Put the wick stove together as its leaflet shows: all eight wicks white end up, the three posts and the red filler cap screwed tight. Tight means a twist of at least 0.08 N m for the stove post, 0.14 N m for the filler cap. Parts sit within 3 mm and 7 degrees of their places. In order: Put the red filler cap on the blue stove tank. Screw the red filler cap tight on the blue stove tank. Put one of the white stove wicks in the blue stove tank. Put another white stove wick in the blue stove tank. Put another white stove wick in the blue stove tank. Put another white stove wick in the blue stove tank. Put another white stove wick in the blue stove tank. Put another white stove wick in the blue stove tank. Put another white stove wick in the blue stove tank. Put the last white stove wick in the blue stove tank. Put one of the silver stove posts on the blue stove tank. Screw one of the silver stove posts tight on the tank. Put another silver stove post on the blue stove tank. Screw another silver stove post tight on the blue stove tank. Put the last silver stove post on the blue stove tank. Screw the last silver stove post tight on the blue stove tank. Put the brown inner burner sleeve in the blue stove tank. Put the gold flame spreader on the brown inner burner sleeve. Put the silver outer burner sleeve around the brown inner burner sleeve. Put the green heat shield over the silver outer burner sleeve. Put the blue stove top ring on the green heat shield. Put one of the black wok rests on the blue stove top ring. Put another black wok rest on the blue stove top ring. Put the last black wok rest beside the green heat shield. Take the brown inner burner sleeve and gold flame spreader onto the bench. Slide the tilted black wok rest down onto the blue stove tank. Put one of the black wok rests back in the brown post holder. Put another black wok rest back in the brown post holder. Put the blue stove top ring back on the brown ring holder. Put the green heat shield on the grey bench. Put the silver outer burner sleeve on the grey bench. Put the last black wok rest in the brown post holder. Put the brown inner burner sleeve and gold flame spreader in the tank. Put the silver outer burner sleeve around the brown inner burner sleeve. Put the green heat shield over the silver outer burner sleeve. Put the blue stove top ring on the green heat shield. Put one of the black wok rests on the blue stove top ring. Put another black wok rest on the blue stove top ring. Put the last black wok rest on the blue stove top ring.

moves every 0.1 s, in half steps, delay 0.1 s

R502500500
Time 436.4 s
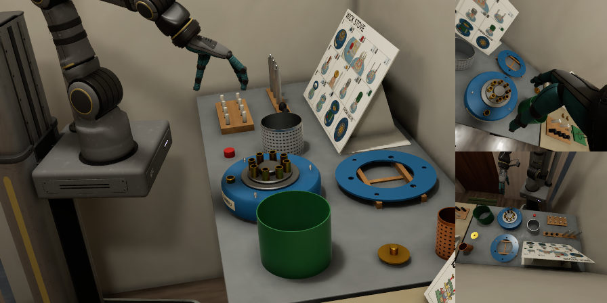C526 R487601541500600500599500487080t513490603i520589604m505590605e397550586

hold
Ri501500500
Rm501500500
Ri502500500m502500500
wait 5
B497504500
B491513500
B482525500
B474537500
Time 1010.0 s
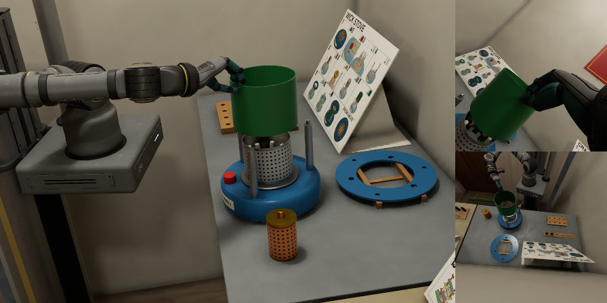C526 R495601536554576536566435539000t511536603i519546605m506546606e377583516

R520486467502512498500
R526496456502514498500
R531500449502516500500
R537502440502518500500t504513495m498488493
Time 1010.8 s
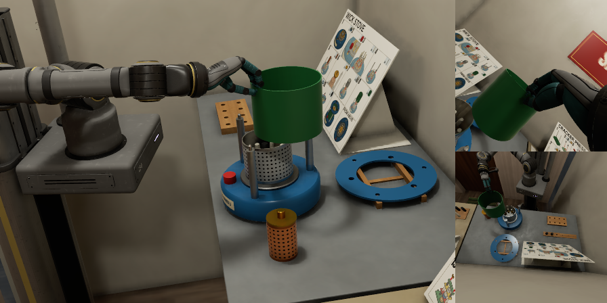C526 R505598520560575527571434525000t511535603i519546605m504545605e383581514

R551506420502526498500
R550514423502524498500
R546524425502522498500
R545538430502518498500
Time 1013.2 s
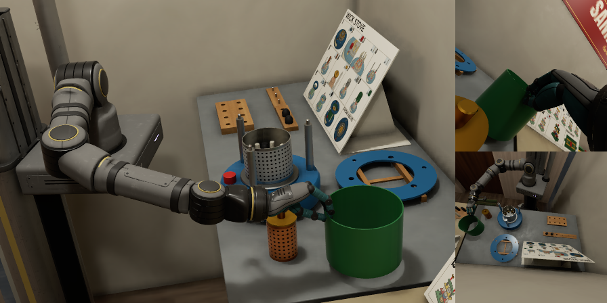C526 R531645479567574509574433501000t511535603i519546605m504545605e412614506

hold
hold
hold
R498498502
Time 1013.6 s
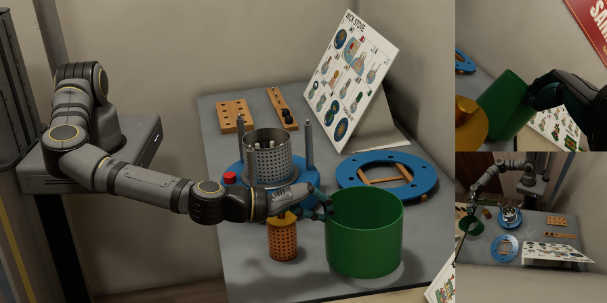C526 R531645479567574509574433501000t511535603i519546605m504545605e412614506

hold
hold
hold
R500502502
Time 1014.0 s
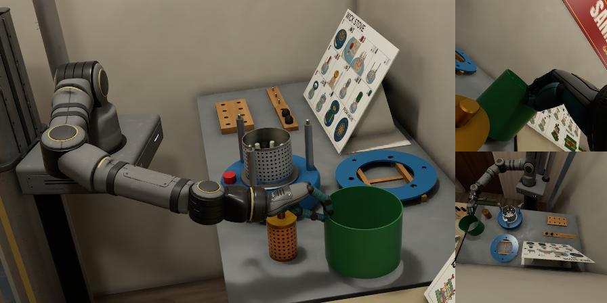C526 R531645479567574509574433501000t511535603i519546605m504545605e411614506

R500508502498500498500
R501514504
R501518504496500499500
R500518502
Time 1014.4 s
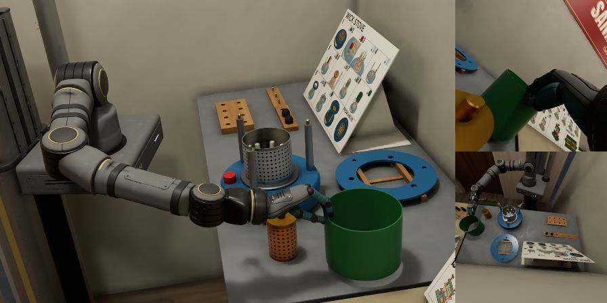C526 R531647479567574508574432502000t511535603i519546605m504545605e411615506

R500516502
R500512502
R500510502
hold
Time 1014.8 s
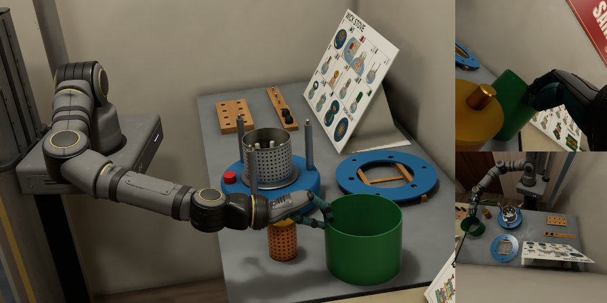C526 R531650480567574507574432503000t511535603i519546605m504545605e412617507

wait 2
R502500500500500500500t502506498i499496499m500494497
Rt500499500i500499500m500499500
Ri500501500m500501500
Rt500498500i500501499m500501499
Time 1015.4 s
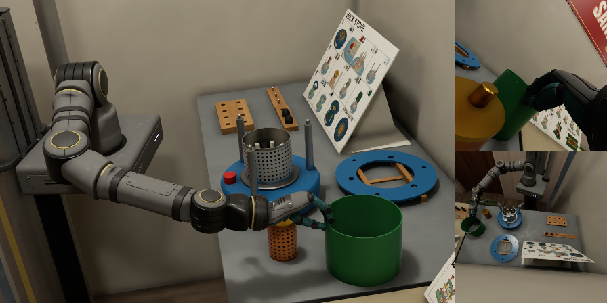C526 R531650480567574507574433503000t511535603i519548605m504546606e412618507

Rt500498500i500502499m500502499
R500498500t500497500m500502499
Rt501490500i500508500m500509499
Rt501489501i500508501m500509500
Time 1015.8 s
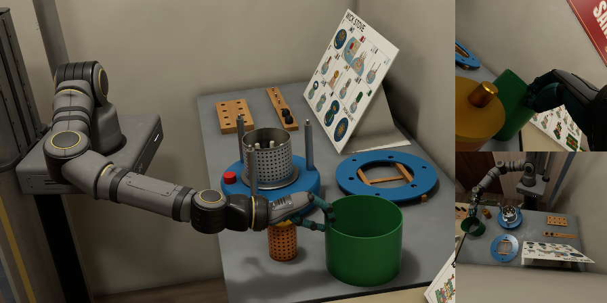C526 R531650480567574507574432503005t511532604i519550604m504549605e412618507

Rt501492501i500506501m501507500
Ri500501500m501501500
Rt501500500
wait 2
R500482502
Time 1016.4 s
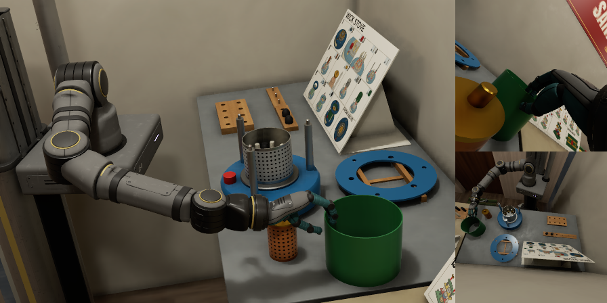C526 R531650480567574507574432503020t513523604i519556605m505556605e412618507

R500464502t500499500m500501500
R500442500
R499434504500500502500
R491438516500496502500
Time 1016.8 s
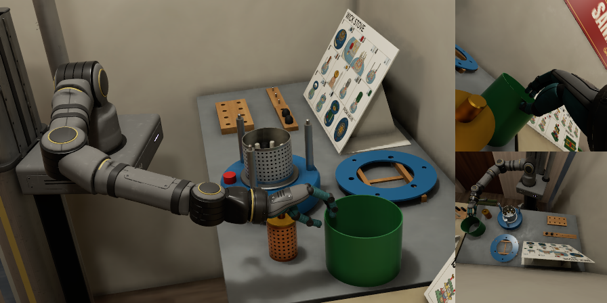C526 R531645480567574507574432503020t513523604i519556605m505556605e411614506

R482448534499492504500
R472460553497486507500
R463464569498482511500
R454466585498476513500
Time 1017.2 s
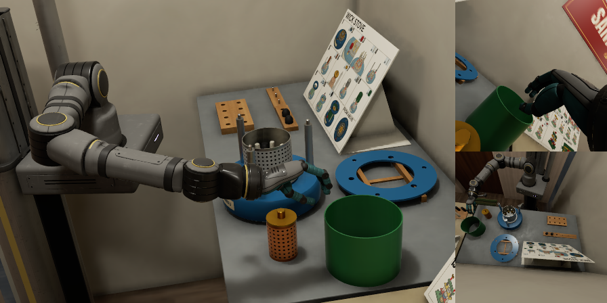C526 R528635485565575509575434506021t513522604i519556605m505557605e407605505

R448462598496474513500
R446458605495472513500
R444456607495470513500
R444458607495470513500
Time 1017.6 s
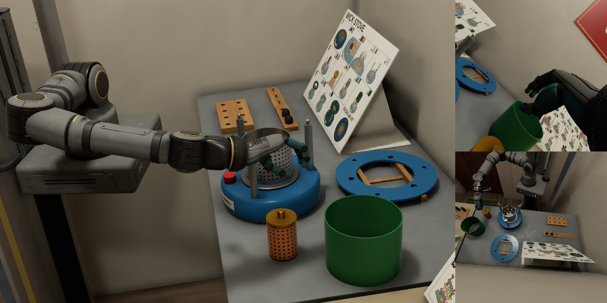C526 R519629501558580516578440519021t513522604i519556605m505557605e398594506

R444460607495470513500
R446466605495472513500
R447476600495472513500
R453490591494474511500
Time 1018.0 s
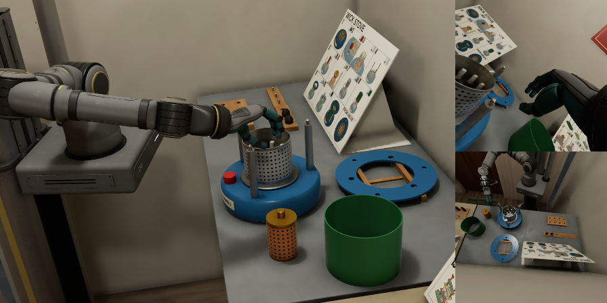C526 R509622520548585521578448534021t513522604i519556605m505557605e391582511

R457504582494476509500
R465522568495480507500
R472534555495484507500
R483538536
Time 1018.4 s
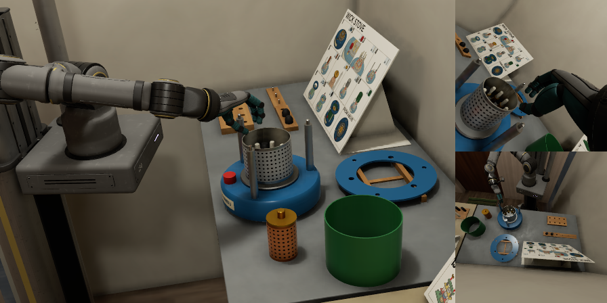C526 R500622535539589524575454547021t513522604i519556605m505557605e388577514

R492532520498494502500
R498522509
R499512504
R500506502
